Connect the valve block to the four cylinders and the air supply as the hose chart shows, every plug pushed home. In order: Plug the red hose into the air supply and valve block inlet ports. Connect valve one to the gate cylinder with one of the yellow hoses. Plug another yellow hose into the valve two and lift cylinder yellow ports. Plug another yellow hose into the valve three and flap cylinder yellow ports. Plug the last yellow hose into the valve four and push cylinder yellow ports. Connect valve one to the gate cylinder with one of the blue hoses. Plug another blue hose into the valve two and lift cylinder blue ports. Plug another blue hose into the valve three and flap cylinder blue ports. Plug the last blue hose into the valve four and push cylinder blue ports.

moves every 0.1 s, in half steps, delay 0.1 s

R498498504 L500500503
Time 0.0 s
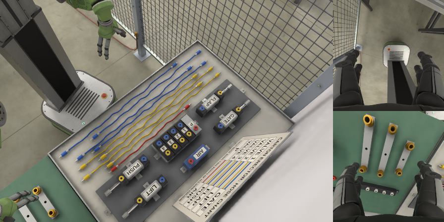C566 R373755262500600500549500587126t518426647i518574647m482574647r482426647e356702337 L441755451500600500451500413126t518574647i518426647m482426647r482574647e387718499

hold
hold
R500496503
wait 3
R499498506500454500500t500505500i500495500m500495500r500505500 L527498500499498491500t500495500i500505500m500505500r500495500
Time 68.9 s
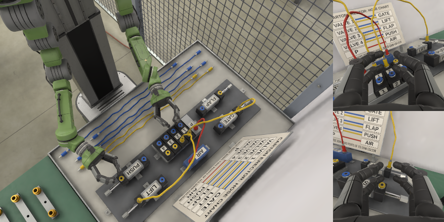C566 R455758300579517441446474420020t518482647i518518646m482518646r482482647e386749412 L510759356538505407412534466021t519518647i518481646m482482647r482518647e457746485

R476496532501496533500 L497494525535510486500
R484496525501494533500 L505494524535512486500
R491494518501492533500 L513494527533510485500
R498496513501492533500 L522496531533510485500
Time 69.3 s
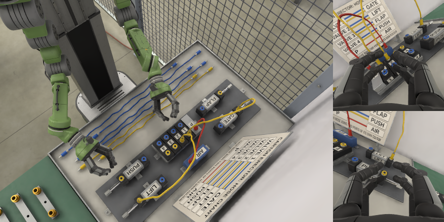C566 R450758306574536444456462418020t518482647i518518646m482518646r482482647e385749414 L510758361533525409415551484021t519518647i518481646m482482647r482518647e455744487

R505496511501490533500 L530496534535508486500
R506500509502490534500 L537500537535506486500
R507504508505488534500 L542504541538504486500
R508508509505488534500 L545508543537502487500
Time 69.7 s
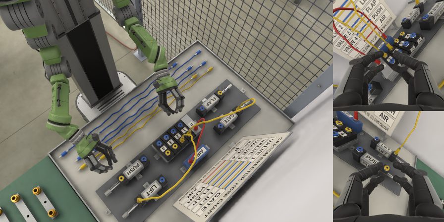C566 R450759308567554449472454415020t518482647i518518646m482518646r482482647e387748409 L517759369532544416421562503021t519518647i518481646m482482647r482518647e456742485

R508510509502486534500 L548510545537500490500
R508510509502484534500 L552514548539502491500
R508512509505484534500 L552514548539502491500
R508514509508484533500 L552514548539502494500
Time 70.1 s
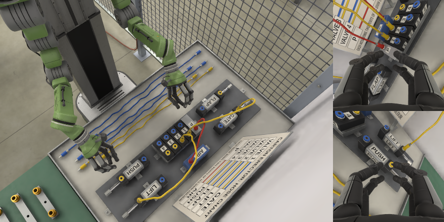C566 R452762310556571457494452412020t518482647i518518646m482518646r482482647e391746402 L527762379534563430427564522021t519518647i518481646m482482647r482518647e460740480

R507514508508482533500 L551514549540504497500
R503512510508480533500 L551512552538506498500
R501512513508480533500 L549512558537506500500
R494512518511480533500 L549510568538506503500
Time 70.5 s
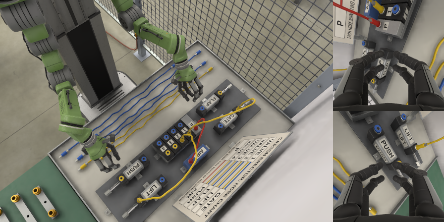C566 R453765311542585468517458411020t518482647i518518646m482518646r482482647e396743394 L539766390534579449429557542021t519518647i518481646m482482647r482518647e466737474

R488510523512478531500 L546510576537504507500
R482510529513478529500 L544510582535504510500
R479512532514476528500 L539512586533506512500
R478510531514476528500 L534512585531508515500
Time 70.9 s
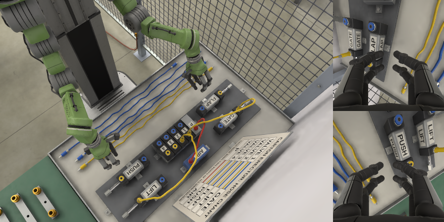C566 R450768317526595481540472412020t518482647i518518646m482518646r482482647e399739390 L548769407527592470429540558021t519518647i518481646m482482647r482518647e474733471

R479512529515476526500 L532512581529508518500
R480512527517476525500 L530512571527512520500
R481512526516476522500 L525512563525514523500
R481516523514480518500 L523514559521512523500
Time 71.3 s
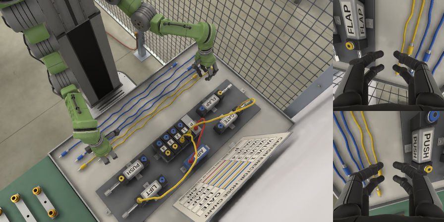C566 R445771323509599495559491419020t518482647i518518646m482518646r482482647e402736388 L555772424512599488431517570021t519518647i518481646m482482647r482518647e484728468

R482520521511484513500 L520518557516506522500
R487512515505490506500 L512512538509502514500
R494504508 L504502515
hold
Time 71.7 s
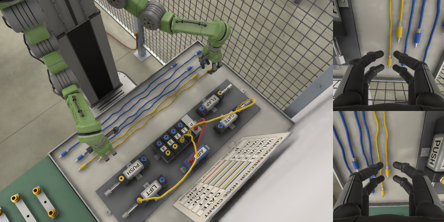C566 R442774327502600502567500426020t518482647i518518646m482518646r482482647e402735388 L558775434498600497433501574021t519518647i518481646m482482647r482518647e490725468

hold
R497498500
Re499474502
Re499474502
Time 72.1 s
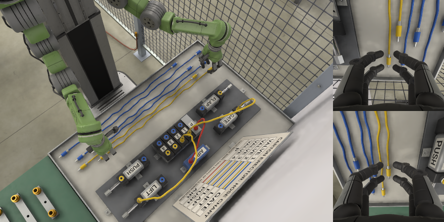C566 R442774327502600502567500426020t518482647i518518646m482518646r482482647e402735388 L558775434498600497433501574021t519518647i518481646m482482647r482518647e490725468

Re499474502 L496498502
Re500474503
Re500474503 L497498500
Re499474502
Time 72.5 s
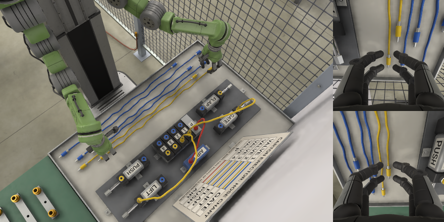C566 R441774327502600502567500426020t518482647i518518646m482518646r482482647e402735388 L558775434498600497432501574021t519518647i518481646m482482647r482518647e490725468

Re499474502
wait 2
R499518502t500502499i500499500m500499500r500502499 L497516500502498501500t500498500i500501500m500502500r500499500
R496536502501498498500t500506498i500493498m500493498r500508497 L497532500t500494498i500507498m500507498r500493498
R496540502t500502500i500499500m500499500r500502500 L497536500502498501500t500499500i500502500m500501500r500498500
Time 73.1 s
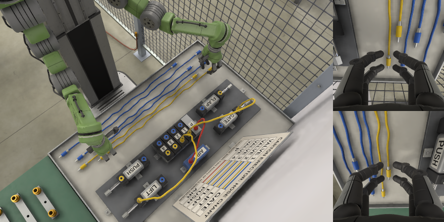C566 R441778327502600503567501426016t518484646i518516646m482516646r482484646e401737389 L558778434498600498432500573017t519516646i518483646m482484646r482517646e490726467

R497532500t500503500i500495499m500496499r500505499 L497530500
R499524502t500498501i500502501m500502501r500497501 L497524500
R499516502 L499518502
R502508497498496499500r500497501 L499512502
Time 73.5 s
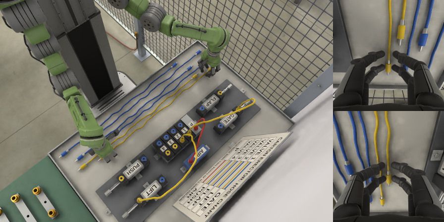C566 R441784327502600503567501426014t518484646i518515646m482515646r482485646e401739389 L558784434497600499431499573016t519516647i518484646m482484646r482516646e490728467

R509502492498492499500 L498510503
R509500492 L499510502
R505500496 L500510500
R499502502 L497508500
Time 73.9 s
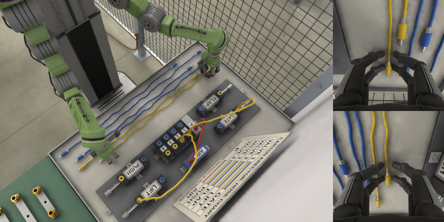C566 R443785325502600502570500429016t518484647i518516646m482516646r482484647e402739388 L558786434498600499431499573016t519516647i518484646m482485646r482516646e490729467

R496504505
R498508503
R499510502 Lm500498501
Lr500500501
